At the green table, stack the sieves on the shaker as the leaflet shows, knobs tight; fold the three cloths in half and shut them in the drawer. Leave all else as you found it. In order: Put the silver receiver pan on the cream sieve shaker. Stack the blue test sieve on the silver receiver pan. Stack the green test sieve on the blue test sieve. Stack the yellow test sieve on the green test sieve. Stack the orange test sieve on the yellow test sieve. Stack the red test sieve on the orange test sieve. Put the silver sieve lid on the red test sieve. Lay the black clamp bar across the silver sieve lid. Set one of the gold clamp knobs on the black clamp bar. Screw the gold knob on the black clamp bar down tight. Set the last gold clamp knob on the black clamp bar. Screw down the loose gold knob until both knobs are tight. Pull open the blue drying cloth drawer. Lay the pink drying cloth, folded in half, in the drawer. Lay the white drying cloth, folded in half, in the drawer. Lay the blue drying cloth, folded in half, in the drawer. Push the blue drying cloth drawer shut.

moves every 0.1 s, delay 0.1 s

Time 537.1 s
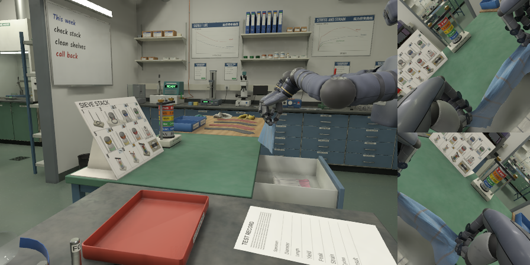C510 R586541587500600500400500501000t516537623i522548625m504552623r488543619l472549609e668499644 L578541539500600500590500456000t515466623i521452625m503455624r488453622l473451609e600506447

R517502482500503499500 L515505483499501499500
R518504483 L516506484499501498500
R519506484500501499500 L518508486499501498500
R520508485500500498500 L518509487
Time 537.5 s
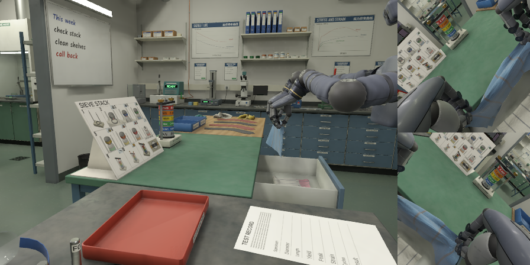C510 R594542579500600500400500505000t516537623i522548625m504552623r488543619l472549609e667500643 L585543531501600500589499454000t515466623i521452625m503455624r488453622l473451609e602508439

R520509486 L518509487499500499500
R520509486500500499500e499502500 L519509487499500498500
R520510486500500498500e496501497 L519509487499500498500
R519510486500500498500 L518510488
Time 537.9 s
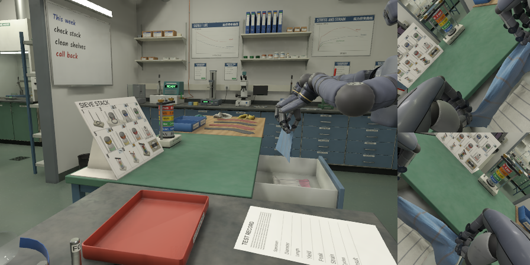C510 R603546572502600500400502506000t516537623i522548625m504551623r488543619l472549609e666502643 L593547525503600499589497454000t515466623i521452625m503455624r488453622l473451609e605510434

R519510487499500498500 L517511489499500499500
R519512488 L517512491499500498500
R519515490500500498500 L517515493e504504494
R518516492 L517517494499500499500
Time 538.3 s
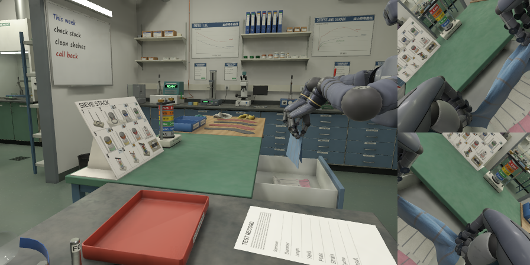C510 R612551566505600499400505506000t516537623i522548625m504551623r488543619l472549609e664504641 L601552520505600498589495454000t515466623i521452625m503455624r488453622l473451609e607512430

R517517494500500498500 L516517495499500499500
R516519495 L515518495499500498500
R516520495500500499500 L515518496
R515520496500500499500 L514518497
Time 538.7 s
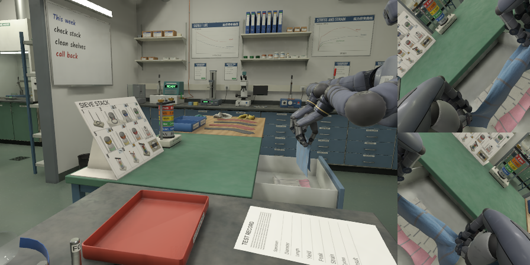C510 R620558563507600499400507506000t516537623i522548625m504551623r488543619l472549609e664509640 L608560517507600497589492454000t515466623i521452625m503455624r488453622l473451609e609516429

R511520497500500499500 L511518497
R508519498e502508499 L508518498500500499500
R504518499 L505517499
R501516500 L502515499
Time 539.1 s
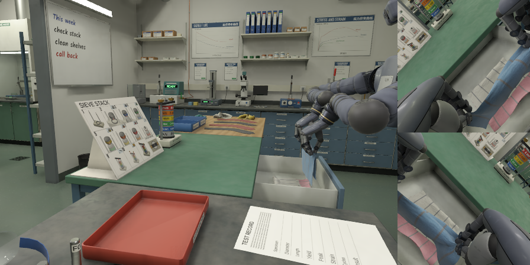C510 R625567562508600499401508506000t516537623i522548625m504551623r488543619l472549609e666514640 L614568516508600496589491454000t515466623i521452625m503455624r488453622l473451609e611521428

R501513500 L502512499
R501509500 L501509499
R500506500 L501506500
R500504500 L501503500
